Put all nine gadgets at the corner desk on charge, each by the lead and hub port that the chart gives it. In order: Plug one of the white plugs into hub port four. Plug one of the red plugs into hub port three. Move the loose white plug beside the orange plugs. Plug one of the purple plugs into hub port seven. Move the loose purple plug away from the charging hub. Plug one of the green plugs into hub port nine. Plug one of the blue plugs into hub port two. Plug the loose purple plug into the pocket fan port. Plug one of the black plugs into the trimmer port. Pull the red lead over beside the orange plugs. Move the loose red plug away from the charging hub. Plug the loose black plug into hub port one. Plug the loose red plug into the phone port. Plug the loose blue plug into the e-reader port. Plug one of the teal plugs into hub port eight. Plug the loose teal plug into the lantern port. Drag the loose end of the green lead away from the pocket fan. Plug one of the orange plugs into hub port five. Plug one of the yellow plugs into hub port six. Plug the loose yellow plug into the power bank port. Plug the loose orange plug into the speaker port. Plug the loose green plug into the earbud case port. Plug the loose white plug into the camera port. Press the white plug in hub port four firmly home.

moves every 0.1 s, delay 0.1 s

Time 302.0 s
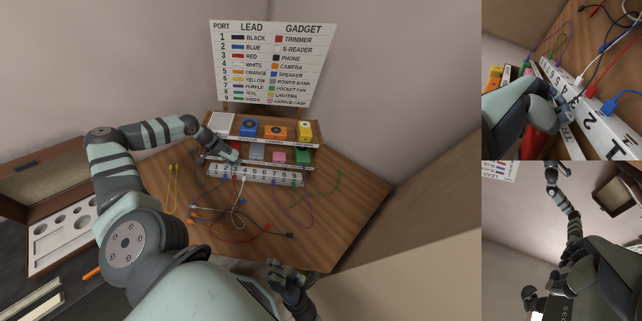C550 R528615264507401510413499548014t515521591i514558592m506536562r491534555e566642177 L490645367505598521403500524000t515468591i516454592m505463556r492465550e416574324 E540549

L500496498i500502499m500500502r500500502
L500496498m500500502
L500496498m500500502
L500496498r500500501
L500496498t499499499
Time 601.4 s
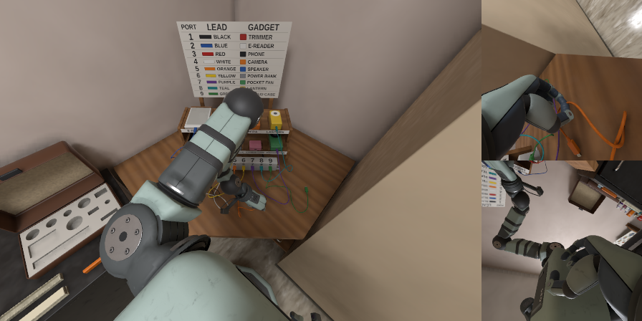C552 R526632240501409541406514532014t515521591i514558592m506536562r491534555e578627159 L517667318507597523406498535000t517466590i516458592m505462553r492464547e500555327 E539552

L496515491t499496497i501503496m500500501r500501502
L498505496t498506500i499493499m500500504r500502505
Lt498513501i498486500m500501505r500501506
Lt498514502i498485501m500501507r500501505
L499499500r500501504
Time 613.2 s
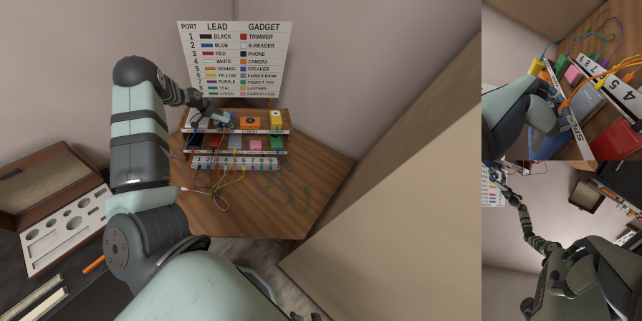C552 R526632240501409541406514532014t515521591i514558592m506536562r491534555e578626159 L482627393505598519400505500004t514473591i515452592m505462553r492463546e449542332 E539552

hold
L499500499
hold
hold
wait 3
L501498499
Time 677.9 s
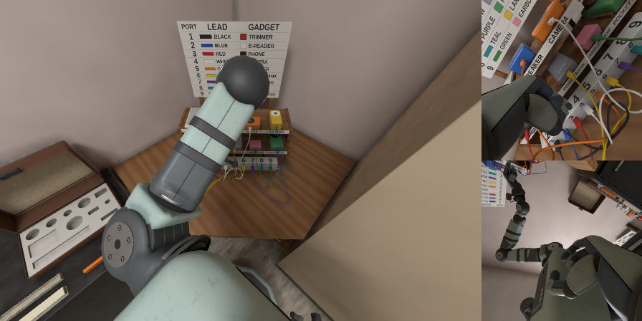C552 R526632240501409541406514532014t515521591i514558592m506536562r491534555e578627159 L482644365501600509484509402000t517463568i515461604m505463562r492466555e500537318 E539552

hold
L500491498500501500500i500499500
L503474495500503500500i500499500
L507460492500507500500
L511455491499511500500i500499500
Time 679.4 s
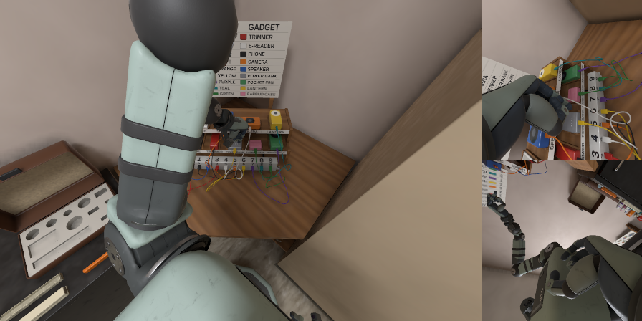C552 R526632240501409541406514532014t515521591i514558592m506536562r491534555e578627159 L500607358496599511418503442000t517463568i515463604m505463562r492466555e488511297 E539552

L509491497501512501500
hold
L500499499500502500500
hold
hold
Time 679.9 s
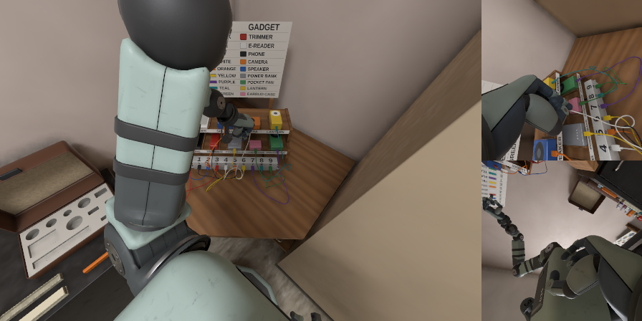C552 R526632240501409541406514532014t515521591i514558592m506536562r491534555e578627159 L503604357496599513411502455000t517463568i515463604m505463562r492466555e486510296 E539552

Lt500499501i499494502
Lt500500511i498483504m500500508r500501503
Lt498513530i498467504m499492526r499501518
Lt496536536i501461502m498468540r498481541
Lt496545525i503464498m498455535r497451544
Lt497535509i502475496m499458518r499448529
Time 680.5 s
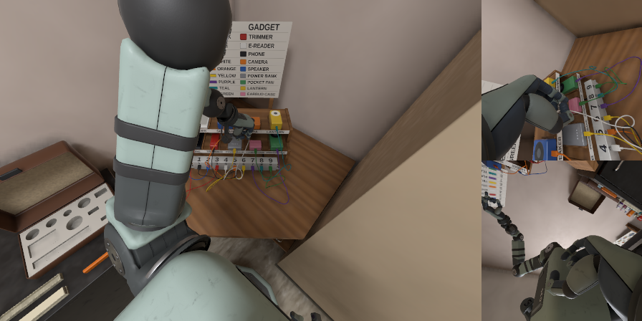C552 R526632240501409541406514532014t515521591i514558592m506536562r491534555e578627159 L503604357496599513411502455013t516472595i514437608m504457587r491467574e486510296 E539552

Lt499519499i503485497m500472504
Lt499509498m500486499r500481498
hold
hold
Lm500499500r500498500
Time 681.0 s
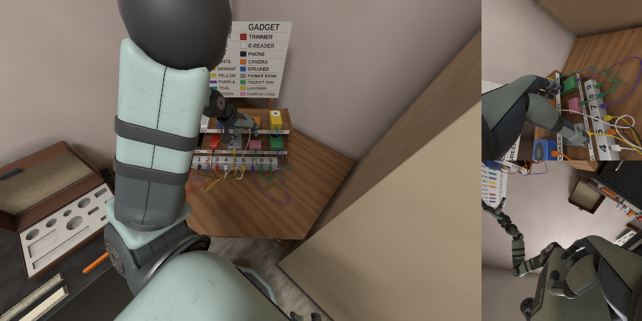C552 R526632240501409541406514532014t515521591i514558592m506536562r491534555e578627159 L503605357496599513411502455081t512510603i518411604m503411605r490412602e486510296 E539552

hold
hold
hold
hold
hold
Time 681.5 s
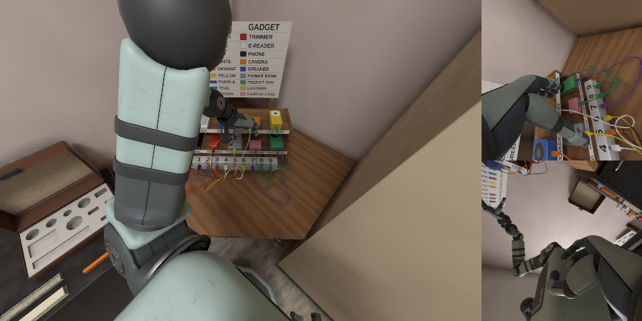C552 R526632240501409541406514532014t515521591i514558592m506536562r491534555e578627159 L503605357496599513411502455081t512511603i518411604m503410605r490410602e486510296 E539552

hold
hold
hold
hold
hold
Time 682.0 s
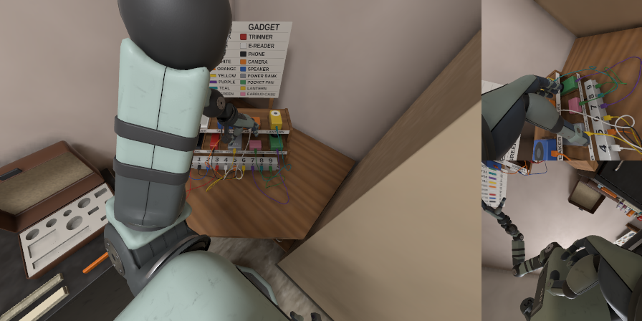C552 R526632240501409541406514532014t515521591i514558592m506536562r491534555e578627159 L503605357496599513411502455081t512511603i518411604m503410605r490410602e486510296 E539552

done
